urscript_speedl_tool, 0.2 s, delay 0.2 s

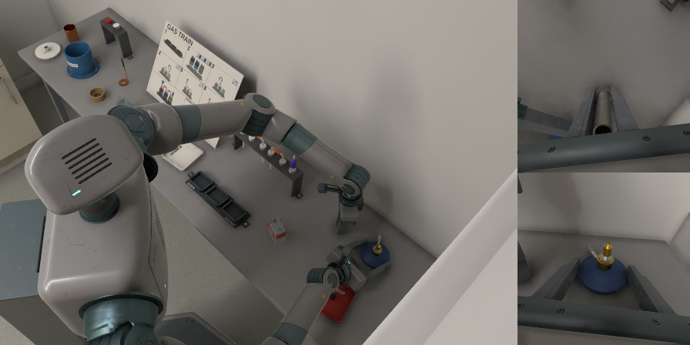R 380 1341 675, 73 43 54, 59 0 -80, 89. L 283 1341 773, 0 100 0, 5 0 100, 27. Base. Camera 2207, 1 81 59, 100 -1 0

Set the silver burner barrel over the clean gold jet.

speedl(in_tool([0.000, 0.000, 0.000, 0.00, 0.00, 0.00]), a=5) # right
rq_move(98) # right
speedl(in_tool([-0.007, -0.004, -0.125, 0.01, -0.06, -1.13]), a=5) # left
rq_move(254) # left
set_base([0.000, 0.000, 0.00])
